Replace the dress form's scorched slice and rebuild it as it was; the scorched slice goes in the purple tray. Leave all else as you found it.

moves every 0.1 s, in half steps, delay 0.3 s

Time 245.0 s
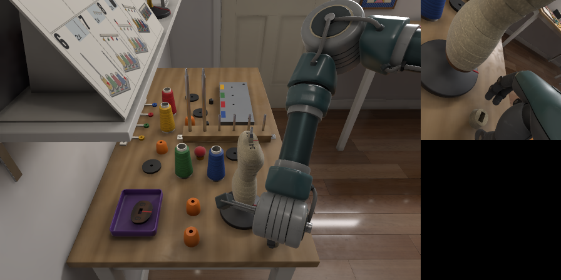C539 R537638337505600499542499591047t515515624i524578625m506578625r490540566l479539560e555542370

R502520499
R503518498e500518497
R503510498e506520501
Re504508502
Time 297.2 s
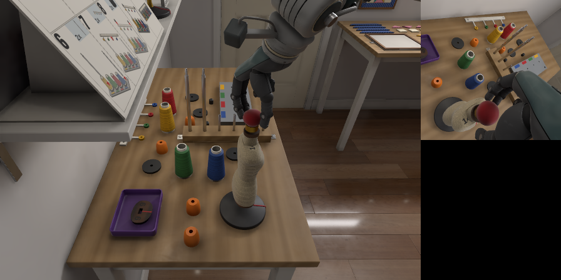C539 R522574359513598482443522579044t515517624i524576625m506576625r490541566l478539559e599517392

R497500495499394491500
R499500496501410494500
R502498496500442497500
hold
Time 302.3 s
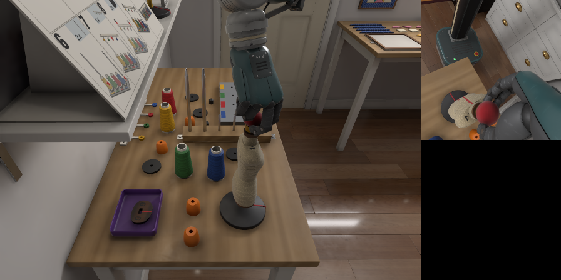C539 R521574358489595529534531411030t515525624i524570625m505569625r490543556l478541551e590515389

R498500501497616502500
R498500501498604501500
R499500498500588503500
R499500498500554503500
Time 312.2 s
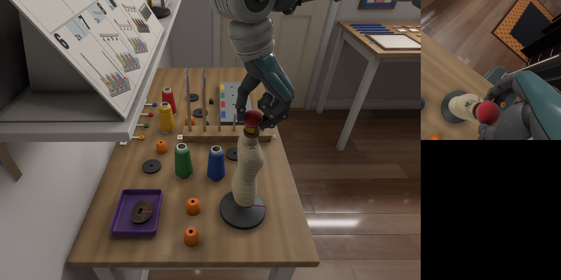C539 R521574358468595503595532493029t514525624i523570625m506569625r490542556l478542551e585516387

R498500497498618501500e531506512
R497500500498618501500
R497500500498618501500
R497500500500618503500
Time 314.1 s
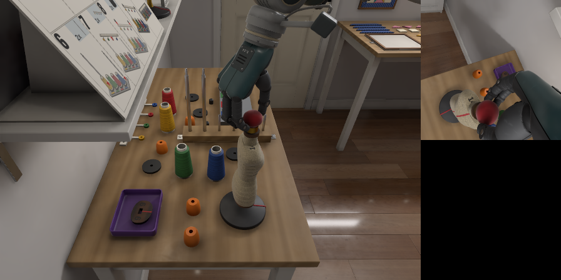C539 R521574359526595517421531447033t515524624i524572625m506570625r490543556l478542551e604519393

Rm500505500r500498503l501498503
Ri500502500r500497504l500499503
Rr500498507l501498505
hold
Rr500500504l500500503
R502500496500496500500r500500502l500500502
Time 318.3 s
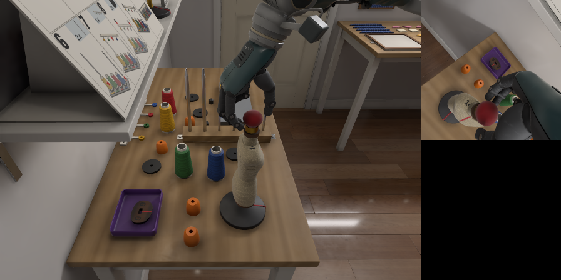C539 R522574359529595508408530477044t515517624i524577625m506577625r490540566l478539559e605525394

Rt500505500i500496500m500495500
Ri500496500
Rt500504500i500496500m500495500
Rt500504500i500496500m500495500
Ri500501500m500495500
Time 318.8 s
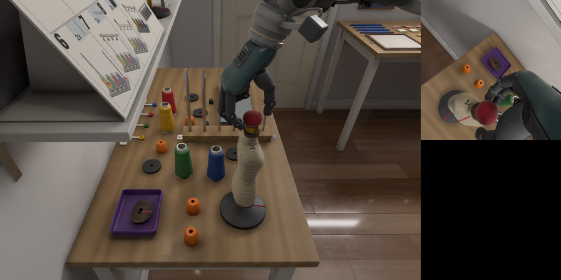C539 R522574359530595508408531477041t515519624i524575625m506575625r490540566l478539559e605525394

Rt499500500m500501500
R503498498500506500500t500505499i499497500m500498499
R503500498500532500500t501510498i499493499m500495498r500500497l501500498
R503502498500564500500t501508498i500495499
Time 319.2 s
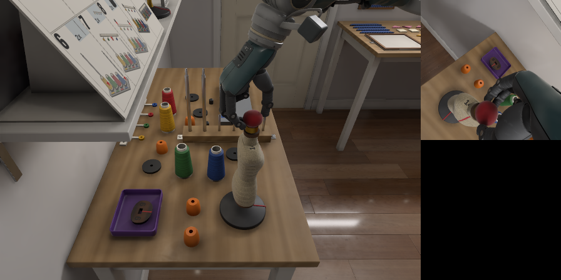C539 R521574359530595508408531477033t515523624i524573625m506570626r490540566l478539559e605525394

R504502499500592500500t501508498i500495499r500500497l501500497
R506500498500608500500t502510498m500495498r500500497e494492499
R506500498500616500500t502511498i499494499m499494498r500500497l500500498
R506498498501618502500t502512498i499493499m499493498r500500497l500500498e475480493
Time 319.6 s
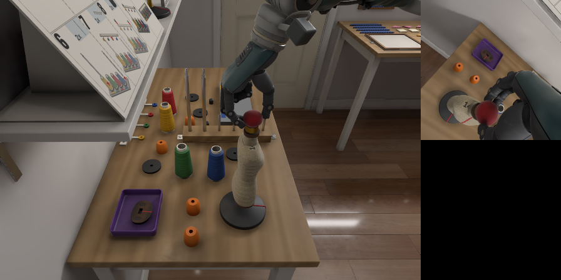C539 R522574359531595498405531506031t514524624i524571625m507570625r490540564l479540557e605525394

R505498497501618502500r500500497l500500498
R505498497500618500500t503513497i499492499m500492498l500501498
R505500497500618500500i499491498r500501497l500501498e459480487
R507500495500618500500
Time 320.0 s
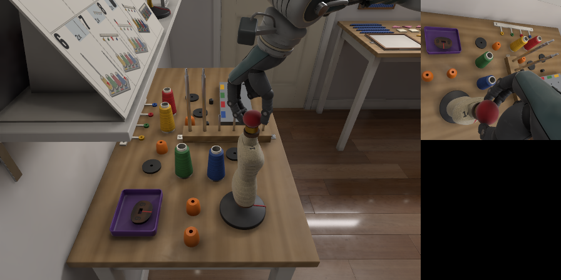C539 R522574359520595476438531572030t514525624i524572625m506570625r490540560l479540555e602523393

R505498494500618500500t503514497l500501498
R504498492500618500500r499501499e460486484
R503500493502618499500e462486485
R503500493500618500500
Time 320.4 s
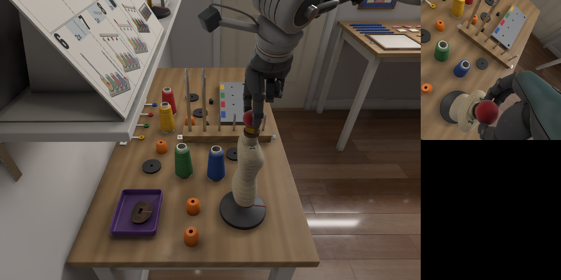C539 R522575358496595469511531594029t515525624i524571625m506569625r490541557l479541552e594519391

R503500493500618500500r500502499
R501500494500618500500e485496493
R500500493500618500500
R500500493498618501500
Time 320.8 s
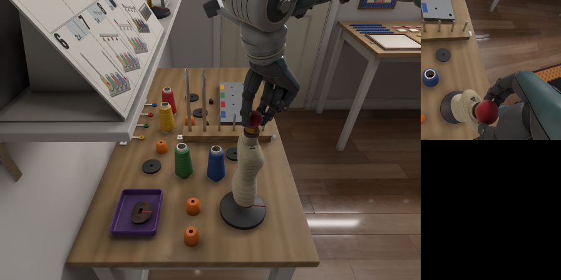C539 R522575358474595482577531556029t515525624i524571625m506569625r490542557l478541551e587516388

R499500496498618501500
R498500497500618500500e513500505
R498500497500618500500
R498500497498618501500
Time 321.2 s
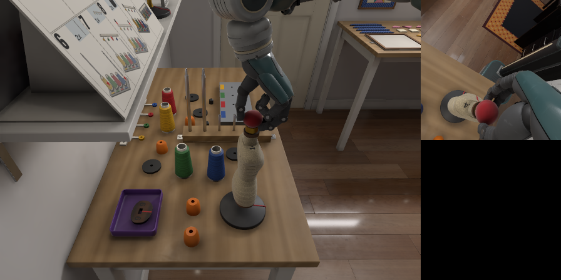C539 R521575358469595506593531481029t515525624i524571625m506568625r490543556l478541551e585516387

R499500498498618501500
R497500500500616503500
R497500500501616502500e541504513
R500500500500618503500
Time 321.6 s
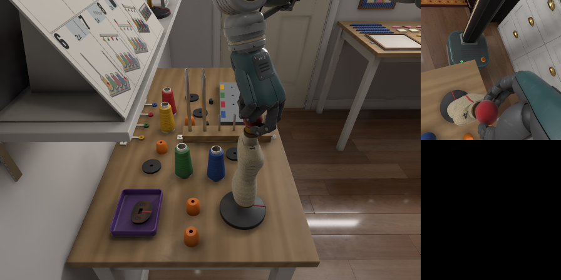C539 R521575358484595526549531419029t515525624i524571625m506568625r490543556l478541551e588517389

R500500500498618501500
R501498502498614501500
R501498502500602500500e535502507
R503498500501584502500
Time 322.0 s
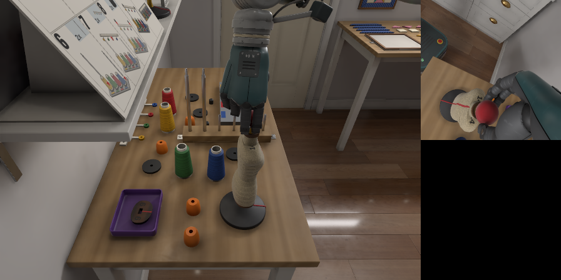C539 R521575359508595530473531409029t515525624i524571625m506568625r490543556l478541551e596518391

R502498499501550502500
hold
hold
hold
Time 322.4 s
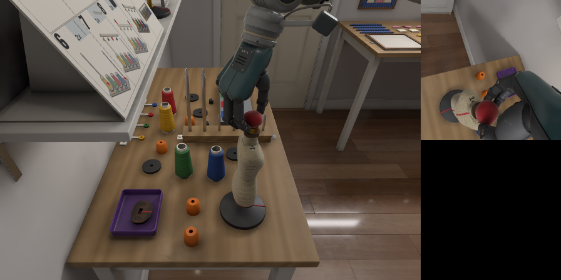C539 R521575359526595518423531444029t515525624i524571625m506568625r490543556l478541551e603519393

Rt502507499i499496500m500497499
Rt499500500i500500501m500499500
Rt500499500i500501500m500501500
R502500496501496502500t500499500i500501500m500502500
R504500495500468500500t500498500i500502499m500502500
R504500495500436500500t500498500i500503500m500503500
R501498494500408500500t500494500i500505500m500506500r500498504l500500502
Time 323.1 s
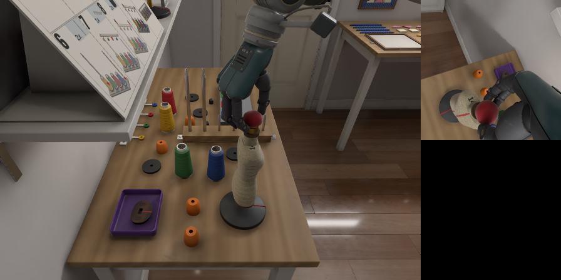C539 R521574359526595517421531447032t514524624i524572626m506569626r490543556l478541551e603519393

R503498493500392500500i500503500r500499503l500499503e464492491
R504498492500384500500r500498507l501498506
R505498494502382499500r500500504
R507500495502382499500t501499500r500500504l500500503
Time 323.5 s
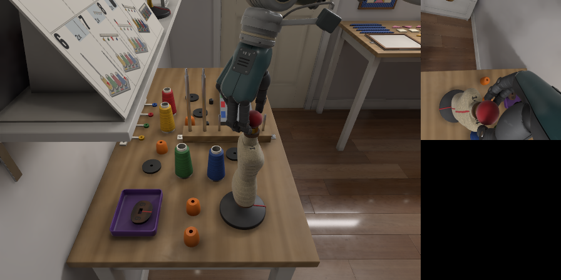C539 R521575359517595526447531421038t514521624i524575626m506573626r490543557l478541551e600519393

R507498495500382500500r500500502l500500502e461492486
R506498498500384500500r500500502l500500502e466490487
R506498498502384499500
R506500498502382499500r500499501
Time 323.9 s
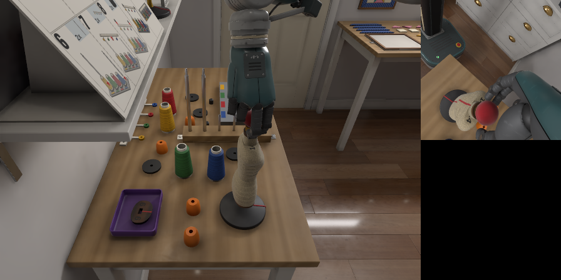C539 R521575358493595531522531408044t514517624i524577625m506577626r490541563l479539557e592518390

R506498498500382497500r500499501
R506498501500382497500e488494494
R504498502502382499500
R503498500500382500500r500500501
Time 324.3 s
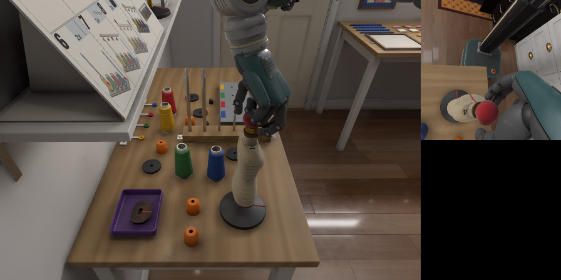C539 R521575358472595515583532453045t515517624i524577625m506577626r490541565l478539559e586517388

R503498500500384500500
R501498502502384499500e517502507
R501498502502382499500
R500498500502382499500
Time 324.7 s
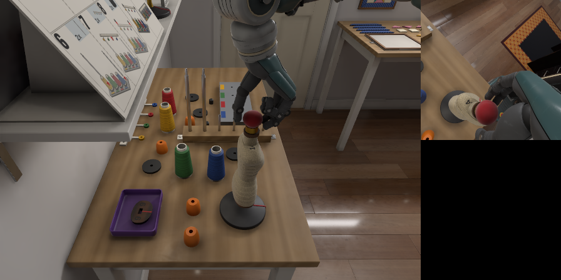C539 R522574358470595490590531529045t515517624i524577625m506577626r490540566l478539559e585516387

R500498500500382500500e536512513
R498500501500384500500
R500498500502384499500
R499498498502382499500
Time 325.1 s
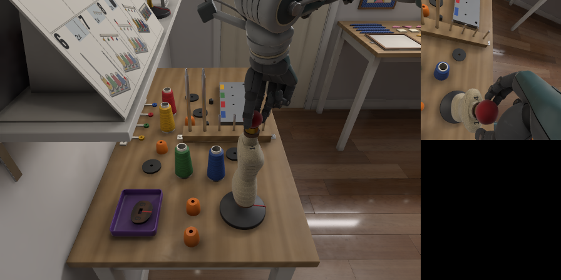C539 R522574358487595472540531586045t515517624i524577625m506577626r490540566l478539559e590517389

R498498497502382499500e544518513
R498500497500382500500
R497498495500382500500
R498500497500384500500
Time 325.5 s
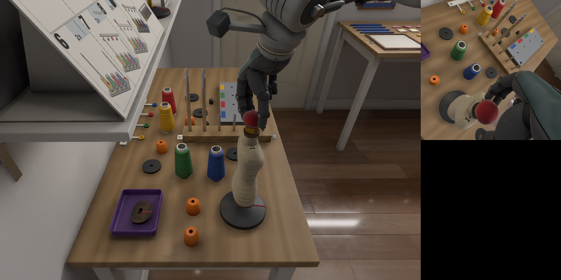C539 R522574359509595470473531591045t515517624i524577625m506577626r490540566l478539559e598521392

R498498497500386500500
R499498496501398502500e511504502
R501500494501416502500
R502500496501450502500
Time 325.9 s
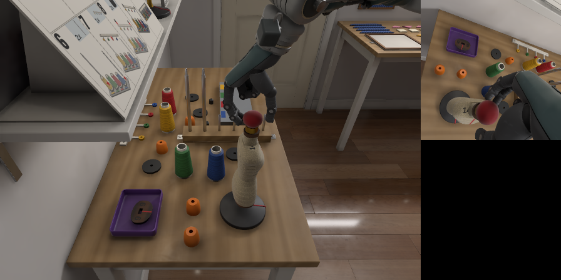C539 R522574359529595489411531533045t515517624i524577625m506577626r490540566l478539559e604524394

R502500496500480500500
hold
hold
Rt500503500i500497500m500496499
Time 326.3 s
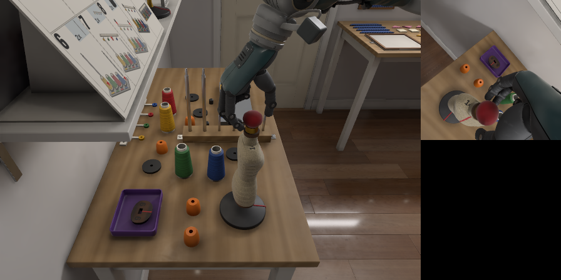C539 R522574359530595507407531479045t515517624i524577625m506577626r490540566l478539559e605525394

R502498499t500505500i500495500m500494499
hold
Rt500504500i500495500m500496500
Rt500504500i499500500m500496500
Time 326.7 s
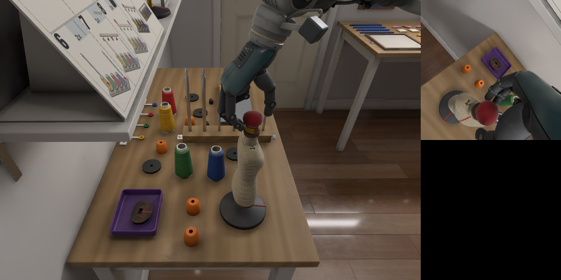C539 R522574359530595507408531477042t515518624i524575625m506575625r490540566l478539559e605525394

Rm500496500
Rt500504500m500501500
Rt500507499i500494499m500497499r500500499
Rt501516496i499489498m500492497r500500497l501500498
Rt502522493i499486497m500487496
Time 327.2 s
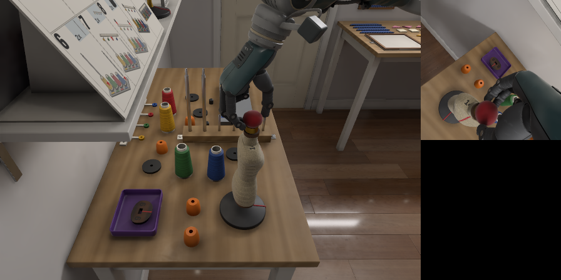C539 R522574359530595507408531477033t515523624i523573626m506571625r490540566l478539559e605525394

Rm500488496r500500497l501500497
Rt502523493i499486497m500487496r500500497
Rr500500497l500500498
Rr500500497l500500498
Rt501519494i498488497m499490496r500500497l500500498
Rt501516496i498491498m500492497l500501498
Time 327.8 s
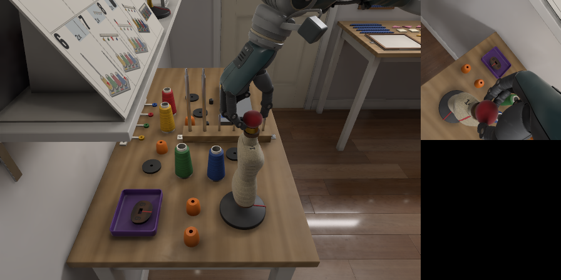C539 R522574359530595507408531478029t516526624i524571625m506569625r490540563l479540557e605525394

R502498496500504500500r500501497l500501498
R503498498500532500500l500501498
R504500499500564500500l500501498
R504500499500590500500t503517496i499490498m499491497r499501499
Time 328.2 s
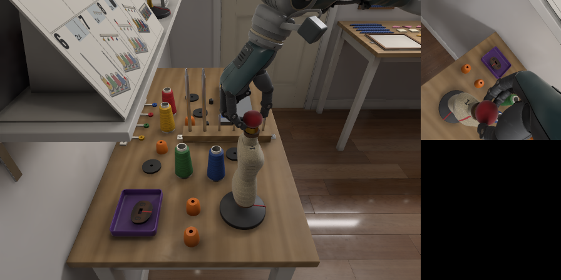C539 R522574359530595507408531477030t515525624i524571625m506569625r490540559l479540554e605525394

R506500498500606500500t503519494i499489497m499489496l500501499
R506500498501614502500t503522494i499487497m499488496r499501499e485486496
R508500497501616502500t504523493r500502499
R508498497500616500500
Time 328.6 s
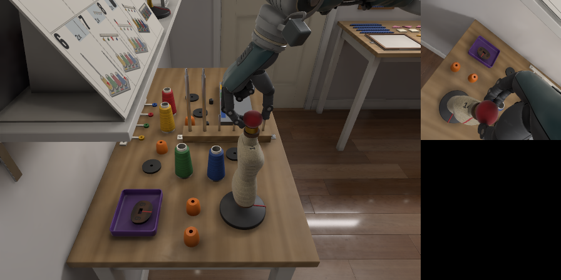C539 R522574359531595498405531505030t514525624i524571625m507569625r490541557l478541552e605525394

R507500495500616500500e463478489
R507500495500616500500e458476486
R505500494502616499500e455478485
R505500494502616499500e458484486
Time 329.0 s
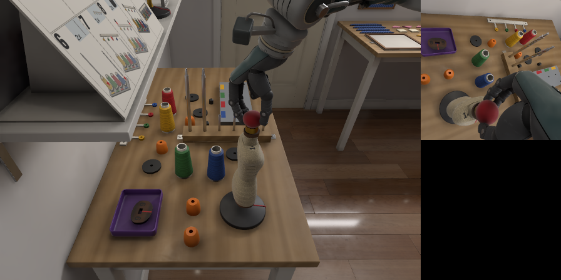C539 R522575359517595474445531577029t515526624i524571625m506569625r490543556l478542551e601522393

R504500492500616500500e460488484
R504500492500616500500e466492487
R503500493500616500500e469494488
R503500493500616500500
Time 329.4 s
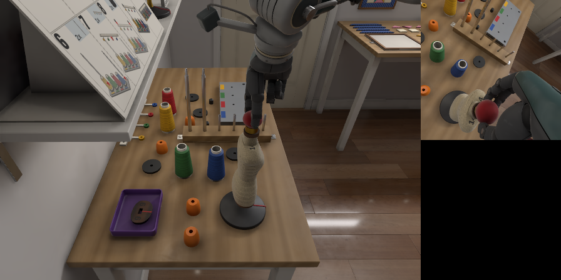C539 R522575358494595470518531593028t515526624i524571625m506569625r490543556l478542551e592518390

R501500494500616500500
R501500494500616500500i497486497e487500495
R498500494500616500500
R498500494500616500500
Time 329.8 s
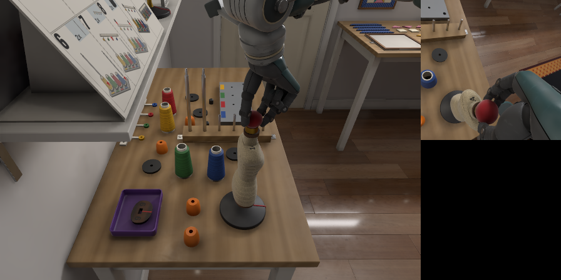C539 R522575358473595483580531551028t515526624i525571625m506568625r490543556l478542551e586516388

R499500496498616501500e511502505
R498500497500616503500
R498500497501614502500
R499500498500602500500t502519495i499488497m501491497
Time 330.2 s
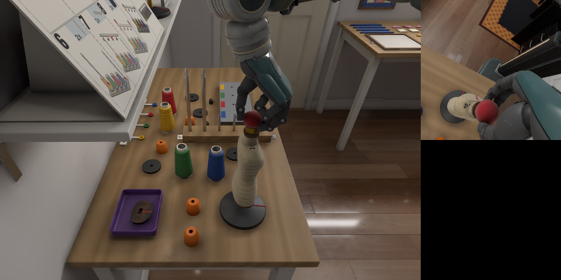C539 R521575358470595508592531477028t516526624i523571626m505568625r490543556l478542551e585517387

R499500498498582501500t503521494i499487497m501490497
R500500497498548501500t503522493m500489496
R502500499500518500500i498487496
hold
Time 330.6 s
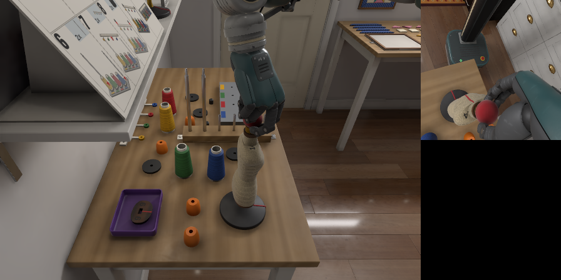C539 R521575358484595527549531419028t516526624i523571626m506568625r490543556l478542551e589517389

R503500498500500500500t503519495i498488497m500491497
Rt502515496i499490498m500493497
R503502498t502516496m500492497
R503504498500502500500t503519495i498488497m500491497
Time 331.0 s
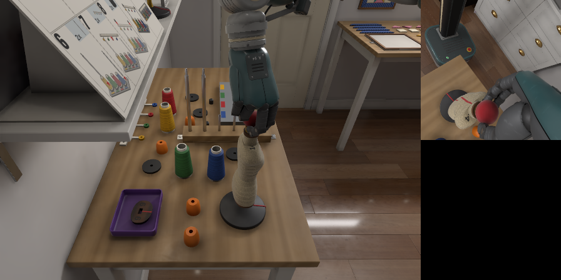C539 R521575358490595529531531410028t515526624i524570625m506568625r490543556l478542551e591518390

R502504499500512500500t503522494i498487497m500490497
R502504499500524500500t503523493m500490496
R502504499500536500500
R502504499500542500500e515500504
R502504499500544500500
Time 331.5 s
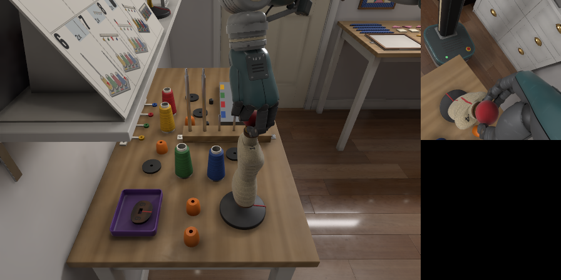C539 R521575358491595530528531409028t515525624i523570625m506567625r490543556l478542551e591518390

R500502500498544501500
R500504500498544501500
R502504499498544501500
R502504499500544500500
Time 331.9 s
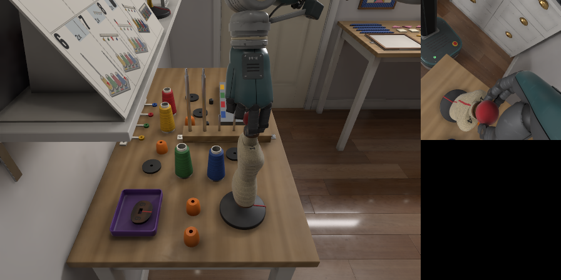C539 R521575359499595531502531405028t515525624i523570625m506567625r490543556l478542551e594518391

R502504499500546500500
R502504499500546500500
R502504499498544501500
R502504499498544501500t506523494e517498503
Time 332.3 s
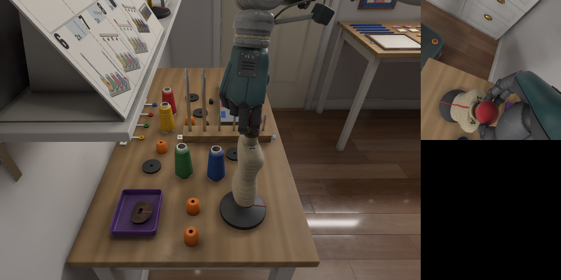C539 R521575359507595530477531408028t515525624i523570625m506567625r490543556l478542551e597519392

R502504499500544500500
R502504499500546500500
R502504499500544503500
R502502499500540503500
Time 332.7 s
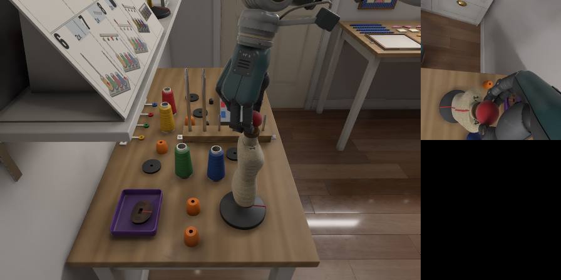C539 R521575359517595525447531421028t514526624i524569625m506567625r490543556l478542551e600519392

R502502499500532500500t507524493m500491497
R502502499500520500500
hold
Rt509523493
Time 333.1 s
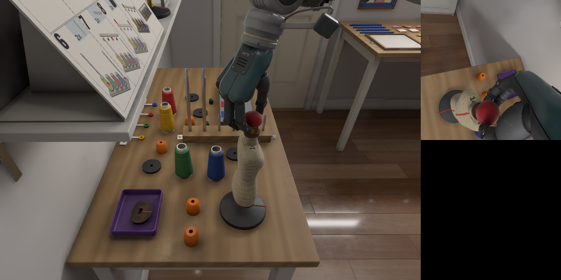C539 R521575359524595520426531440027t513525624i524569625m506567624r490543556l478542551e603520393

R502502496
R500498497500500500500
hold
R502500496
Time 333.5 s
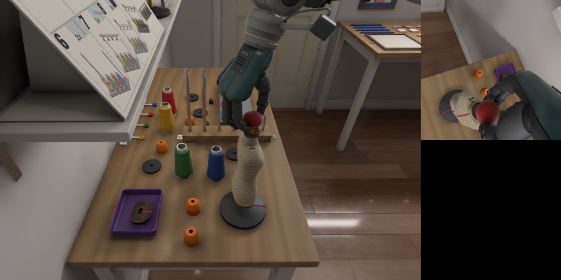C539 R521575359526595517421531446027t513526624i524569625m507567625r490543556l478542551e603520393

hold
R502498496500500500500
hold
hold
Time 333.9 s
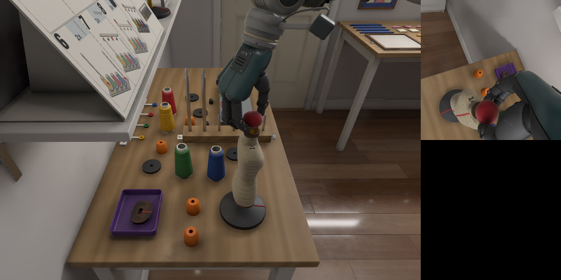C539 R521575359526595518422532446027t515526624i524569625m507567625r490543556l478542551e603520393

hold
Rt505522493
R502500496t502511498i499494499m500496499
R502502496500502503500t499500500i500499500m500501500
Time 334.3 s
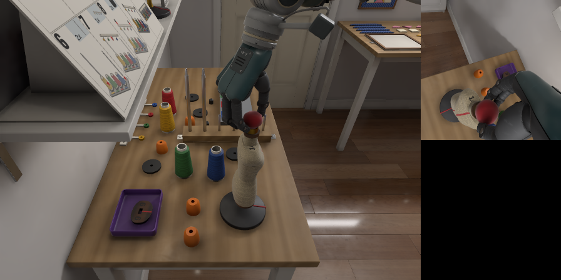C539 R521575359527595518422532446027t516526624i524570625m506567625r490543556l478542551e603519393

Rt500499500i500501500
R503502498t500499500i500502500m500502500
Rt501499500i500503500m500502500
Rt501497500i500503500m500503500
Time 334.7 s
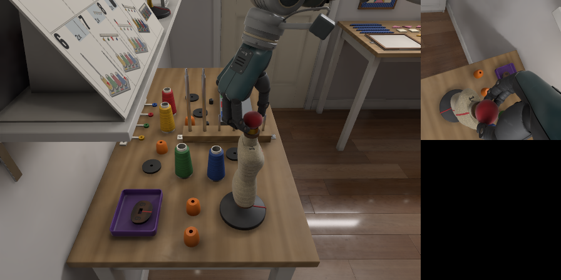C539 R521575359526595517422531446029t516525624i524570626m506567625r490543556l478542551e603520393

Rt500490500i500508500m500509500r500499502l500499501
Rt499487500i500512500m500514500r500498506l501498505
Ri500509500r500498504l500498504
Rr500498507l501498506
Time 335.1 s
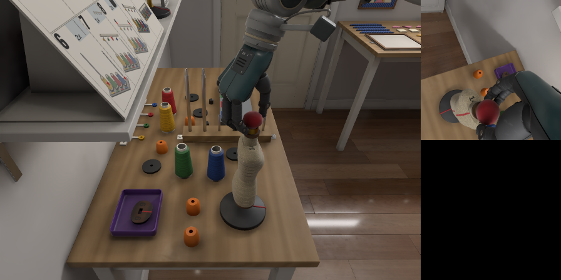C539 R521576359526595517421531447034t516523624i524573626m506570625r490543556l478542551e603520393

hold
Rr500499505l501500504
Rr500500502l500500502
hold
